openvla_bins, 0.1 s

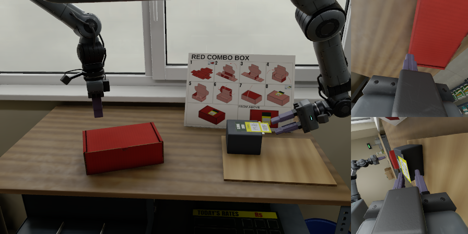R 341 30 1085, -90 34 26, 42 85 33, 30. L -259 -12 1085, 2 91 41, 25 39 -89, 0. Base. Camera 561, -1 -91 -41

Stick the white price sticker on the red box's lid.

121 127 129 128 128 128 1 128 128 128 128 128 128 0 128 128 128
